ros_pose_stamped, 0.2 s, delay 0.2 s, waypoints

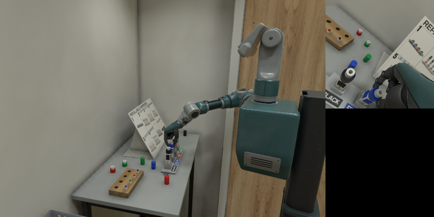R 504 -221 111, 0 0 -100, 97 26 0, 4, tips 4 33 124, 25 59 125, 7 45 69, -10 42 62, -22 41 56. Base. Camera 1 799 617, 46 -85 -26, -88 -48 1
pose: {position: {x: 0.5036, y: -0.2207, z: 0.1111}, orientation: {x: -0.608, y: -0.794, z: 0.002, w: 0.001}}
gripper: {position: 0.0037}
thumb: {thumb_x: 0.0037, thumb_y: 0.0331, thumb_z: 0.1239}
index: {index_x: 0.0251, index_y: 0.0590, index_z: 0.1255}
middle: {middle_x: 0.0067, middle_y: 0.0447, middle_z: 0.0695}
ring: {ring_x: -0.0096, ring_y: 0.0416, ring_z: 0.0618}
little: {little_x: -0.0218, little_y: 0.0407, little_z: 0.0560}
base: {forward: 0.0000, left: 0.0000, turn_left: 0.000}

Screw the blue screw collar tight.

pose: {position: {x: 0.5031, y: -0.2209, z: 0.1112}, orientation: {x: -0.609, y: -0.793, z: 0.003, w: 0.001}}
gripper: {position: 0.0000}
thumb: {thumb_x: 0.0191, thumb_y: 0.0455, thumb_z: 0.1186}
index: {index_x: 0.0191, index_y: 0.0450, index_z: 0.1195}
middle: {middle_x: 0.0067, middle_y: 0.0446, middle_z: 0.0686}
little: {little_x: -0.0210, little_y: 0.0409, little_z: 0.0552}
base: {forward: -0.0001, left: 0.0000, turn_left: 0.001}
